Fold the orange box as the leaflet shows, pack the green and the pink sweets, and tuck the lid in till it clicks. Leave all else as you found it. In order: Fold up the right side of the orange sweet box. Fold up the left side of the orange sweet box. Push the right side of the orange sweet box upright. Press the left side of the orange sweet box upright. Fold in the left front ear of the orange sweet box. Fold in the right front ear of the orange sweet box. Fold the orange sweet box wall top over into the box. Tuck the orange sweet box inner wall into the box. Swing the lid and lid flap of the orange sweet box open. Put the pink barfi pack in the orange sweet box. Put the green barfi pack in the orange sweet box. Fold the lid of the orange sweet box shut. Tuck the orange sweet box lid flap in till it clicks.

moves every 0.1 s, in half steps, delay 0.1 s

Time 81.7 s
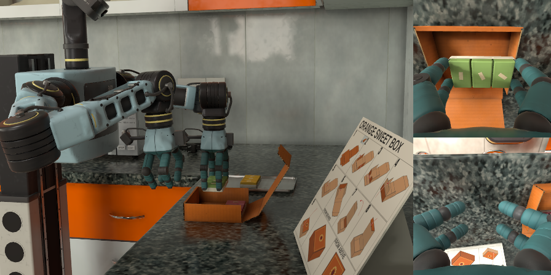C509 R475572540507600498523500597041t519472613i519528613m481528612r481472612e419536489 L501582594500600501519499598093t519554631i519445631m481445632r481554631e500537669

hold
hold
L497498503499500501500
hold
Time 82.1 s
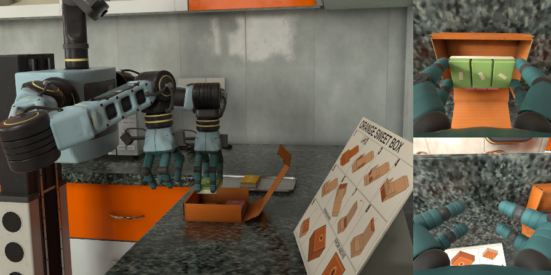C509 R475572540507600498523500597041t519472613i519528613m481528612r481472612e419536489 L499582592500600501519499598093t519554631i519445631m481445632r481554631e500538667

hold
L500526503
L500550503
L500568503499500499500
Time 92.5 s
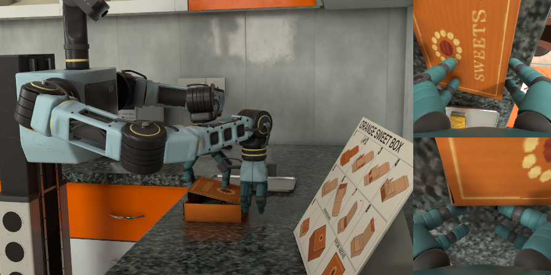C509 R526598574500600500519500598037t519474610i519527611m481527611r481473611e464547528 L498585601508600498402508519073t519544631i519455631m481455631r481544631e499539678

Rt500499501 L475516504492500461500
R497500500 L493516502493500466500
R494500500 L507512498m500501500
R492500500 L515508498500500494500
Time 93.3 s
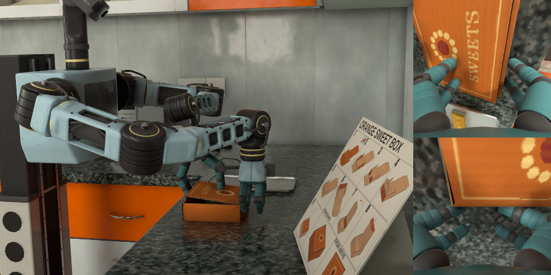C509 R525598574500600500519500598038t519473611i519527611m481527611r481473611e464547528 L496589601525597495405525518073t519544631i519455631m481456631r481544631e499538678

L503508500504500520500
L501506499502500513500
L500506500500500508500
hold
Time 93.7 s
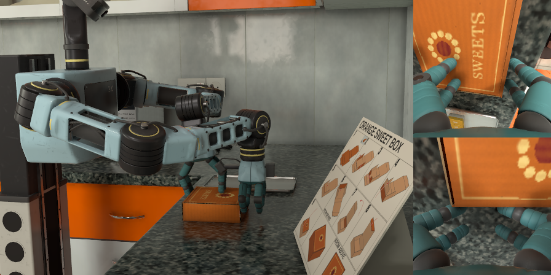C509 R525598574500600500519500598037t519473611i519526611m481527611r481473611e464547528 L496589601515599497403515519073t519545631i519455631m481456631r481545631e499539678

hold
Lt500499501m500499500
Ri500501500
R496498502
hold
R499496501 L499506501t500498500m500500501
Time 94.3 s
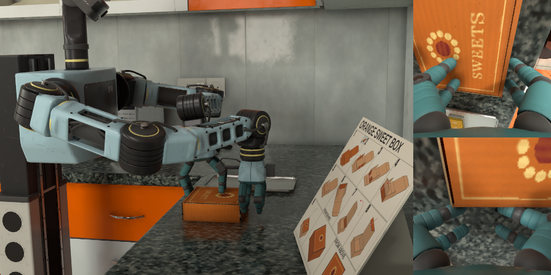C509 R525598574500600500519500598037t519473611i519526611m481527611r481473611e464547528 L496589601514599497403514519073t519545632i519455631m481456631r481545631e499539678

R513488498 L493496502
R525476496 L486482504500500500500
R526460492 L479466508
R516446488 L474450517500500497500t500500499m500501500
R497426476 L472438531500500497500t500501499
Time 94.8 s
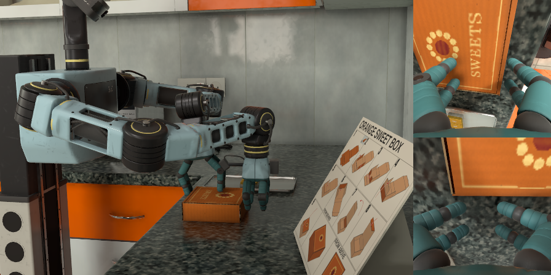C509 R528595573499600500519500598037t519473611i519526611m481527611r481473611e465545530 L495587602514599497403514519072t519543632i519455631m481455632r481544631e499539678

R478410461 L471428547
R458392446e481458443 L472418564500500494500t500501500e494456554
R446384438e472442429 L474416574e491436567
R454410450e476448443 L480434560e492442557
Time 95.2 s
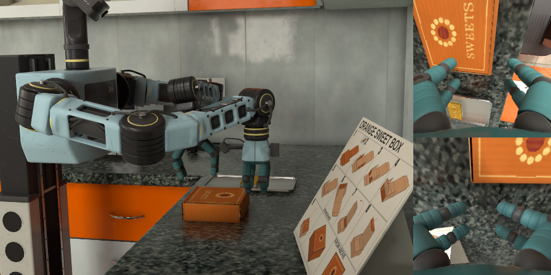C509 R527582568500600500519500598037t519473611i519526611m481527611r481473611e464541525 L491577608515599496403516519072t519544631i519455631m481456631r481544631e499534683

R469446469e486466468
Re497486492 L494484516
hold
hold
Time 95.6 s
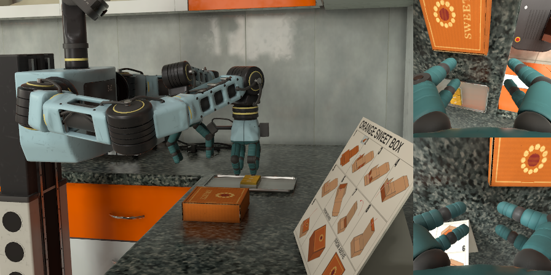C509 R521571562501600500519500598037t519473611i519526611m481527611r481473611e461534518 L489569615517598496403518519073t519544631i519455631m481456631r481544631e498527690

hold
hold
hold
R497498500
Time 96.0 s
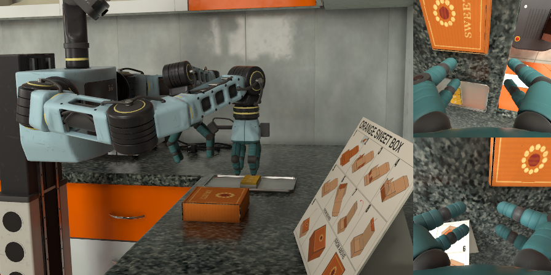C509 R521571562500600500519500598037t519473611i519526611m481527611r481473611e461534518 L489569615517599497403517519073t519544631i519455631m481456631r481544631e498527690

hold
L497498500
hold
hold
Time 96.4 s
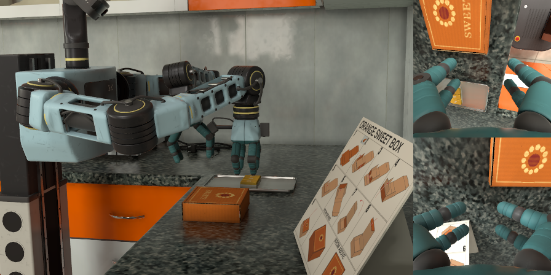C509 R521571562500600500519500598037t519473611i519526611m481527611r481473611e461534518 L489569615517599497403517519073t519544631i519455631m481456631r481544631e498527690

hold
hold
hold
hold
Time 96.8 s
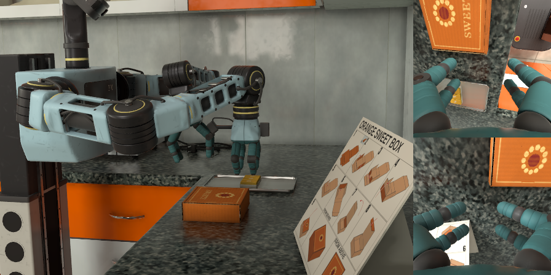C509 R521571562500600500519500598037t519473611i519526611m481527611r481473611e461534518 L489569615517599497403517519073t519544631i519455631m481456631r481544631e498527690

done
